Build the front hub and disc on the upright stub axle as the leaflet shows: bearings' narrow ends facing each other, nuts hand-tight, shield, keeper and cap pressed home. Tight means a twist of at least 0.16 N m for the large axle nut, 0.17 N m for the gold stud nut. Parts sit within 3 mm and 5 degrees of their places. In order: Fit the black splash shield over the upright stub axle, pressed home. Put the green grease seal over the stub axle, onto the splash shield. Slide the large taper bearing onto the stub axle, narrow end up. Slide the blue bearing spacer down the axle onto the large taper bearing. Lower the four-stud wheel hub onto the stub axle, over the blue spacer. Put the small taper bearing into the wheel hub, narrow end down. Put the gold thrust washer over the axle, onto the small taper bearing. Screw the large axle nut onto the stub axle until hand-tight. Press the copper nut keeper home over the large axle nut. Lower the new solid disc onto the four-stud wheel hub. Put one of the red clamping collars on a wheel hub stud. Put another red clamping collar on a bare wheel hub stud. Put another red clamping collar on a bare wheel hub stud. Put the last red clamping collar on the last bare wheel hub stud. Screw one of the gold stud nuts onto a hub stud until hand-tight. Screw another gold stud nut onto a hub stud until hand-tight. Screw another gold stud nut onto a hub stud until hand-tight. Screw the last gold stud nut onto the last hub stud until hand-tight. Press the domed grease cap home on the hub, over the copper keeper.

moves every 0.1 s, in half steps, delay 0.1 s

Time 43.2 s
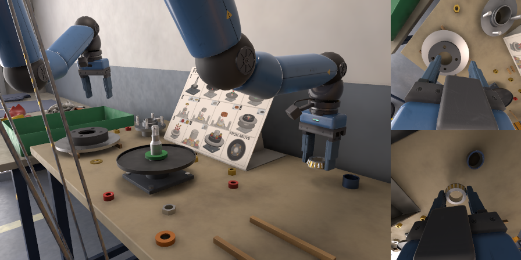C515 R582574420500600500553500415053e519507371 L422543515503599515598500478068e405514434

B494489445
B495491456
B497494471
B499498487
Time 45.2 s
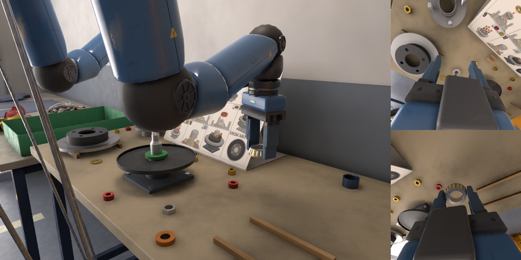C515 R536558410501600500540499408053e493515344 L454543508506599514592500460068e421514431

R407474542501498503500
R407474542499498502500
R409474543
R411474548502496501500
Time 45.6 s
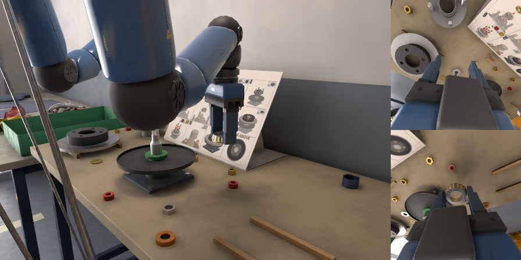C515 R515553419500600500541500409053e489515347 L454543508506599514592500460068e421514431

R418474558
R423478567499498502500
R421480566
R417484555
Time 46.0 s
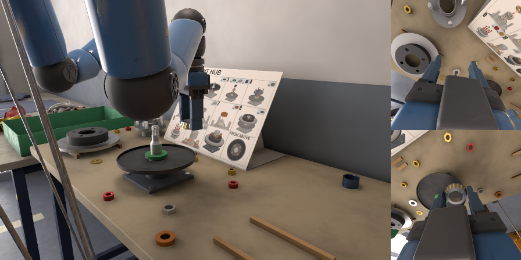C515 R497548432500600500543500410053e487512358 L454543508506599514592500460068e421514431

R416490531502498501500
R423494512
R440498502
R459500499499498502500
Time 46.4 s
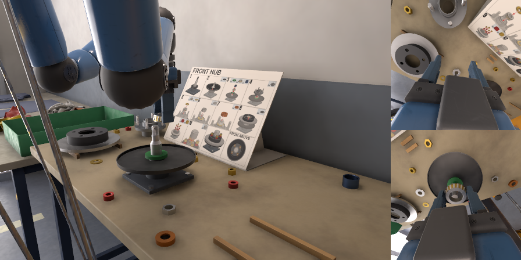C515 R480546438500600500544500410053e482511361 L454543508506599514592500460068e421514431

R480502500
R495500502
hold
hold
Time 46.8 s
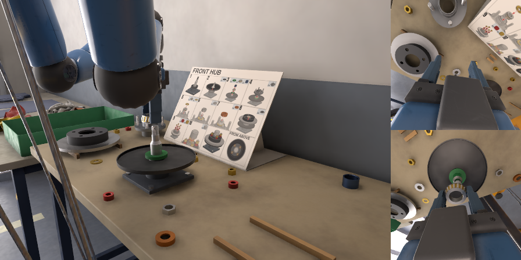C515 R476547438500600500545500411053e481511362 L454543508506599514592500460068e421514431

hold
hold
R499498497
hold
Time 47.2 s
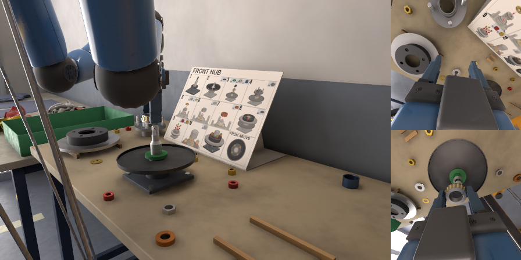C515 R476546438500600500545500411053e481511362 L454543508506599514592500460068e421514431

R501498498
hold
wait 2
R506500496
R513502495
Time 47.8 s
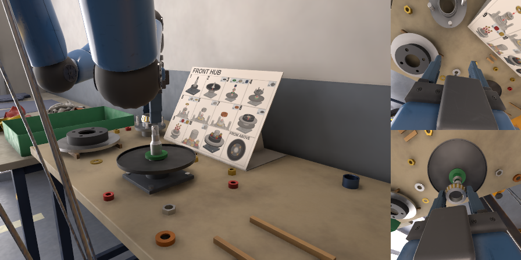C515 R476546438500600500545500411053e482511361 L454543508506599514592500460068e421514431

R511514496
R503530497
R501548498
R500556500
